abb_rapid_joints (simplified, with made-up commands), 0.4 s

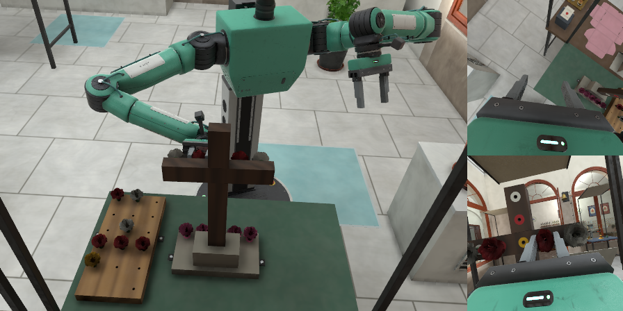R joints 77 69 -97 124 -43 -84 108, 620 -396 1196, 85 -32 43, -35 -94 -1, 34. L joints 116 29 -87 97 -94 94 72, 632 99 1303, 50 5 -87, 9 -100 0, 72. Torso joints 676. Base. Camera 1351 -564 1845, -72 26 -65, 31 95 4
T_ROB_R: MoveAbsJ [76.8,69.3,-96.7,123.5,-42.6,-84.0,107.9], v10, fine, tool0;
T_ROB_R: g_MoveTo 34.2;
T_ROB_L: MoveAbsJ [116.3,28.8,-86.9,96.7,-94.1,94.0,72.1], v10, fine, tool0;
T_ROB_L: g_MoveTo 71.7;
Set_torso [676.0];
Set_base [0.0,0.0,0.0];

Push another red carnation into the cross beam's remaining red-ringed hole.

T_ROB_R: MoveAbsJ [76.8,69.6,-96.5,123.9,-42.3,-84.0,107.8], v10, fine, tool0;
T_ROB_R: g_MoveTo 43.9;
T_ROB_L: MoveAbsJ [116.4,28.9,-86.8,96.9,-94.1,94.1,72.2], v10, fine, tool0;
Set_base [-0.1,0.0,0.0];
